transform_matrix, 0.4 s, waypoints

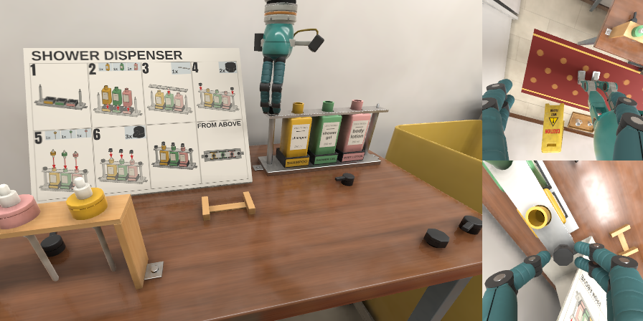R 587 -323 158, 1 1 -100, -72 69 0, 31, tips 0 -25 145, 12 23 147, -12 24 147. L 344 380 351, 0 0 -100, 0 -100 0, 126, tips 0 75 145, 12 -74 147, -12 -74 147. Base. Head -27 27. Camera 190 -41 265, 79 -40 -45, -45 -89 0
right matrix: -0.690 -0.724 0.007 0.587 -0.724 0.690 0.010 -0.323 -0.011 0.002 -1.000 0.158; gripper: 0.031; thumb: 0.000 -0.025 0.145; index: 0.012 0.023 0.147; middle: -0.012 0.024 0.147
left matrix: 1.000 0.000 -0.001 0.344 0.000 -1.000 -0.002 0.380 -0.001 0.002 -1.000 0.351; gripper: 0.126; thumb: 0.000 0.075 0.145; index: 0.012 -0.074 0.147; middle: -0.012 -0.074 0.147
base: 0.000 0.000 0.000
head: -0.471 0.472

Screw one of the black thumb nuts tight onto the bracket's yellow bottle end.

right matrix: 0.203 -0.979 0.011 0.588 -0.979 -0.203 0.006 -0.322 -0.004 -0.012 -1.000 0.157; middle: -0.012 0.023 0.147
left matrix: 1.000 0.000 0.000 0.343 0.000 -1.000 -0.001 0.380 0.000 0.001 -1.000 0.352
